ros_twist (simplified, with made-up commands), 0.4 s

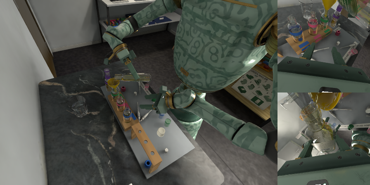R 415 -34 197, -18 80 -57, -38 -59 -71, 72. L 395 29 83, 54 -67 -52, -78 -63 0, 56. Base. Camera 645 369 607, -35 -57 -74, -88 47 6

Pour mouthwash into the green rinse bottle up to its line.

right_twist: {linear: {x: -0.001, y: 0.001, z: 0.005}, angular: {x: 0.02, y: 0.03, z: 0.00}}
right_gripper: {position: 0.062}
left_twist: {linear: {x: 0.000, y: 0.000, z: 0.000}, angular: {x: 0.00, y: 0.00, z: 0.00}}
left_gripper: {position: 0.055}
cmd_vel: {linear: {x: 0.000, y: 0.000}, angular: {z: 0.000}}
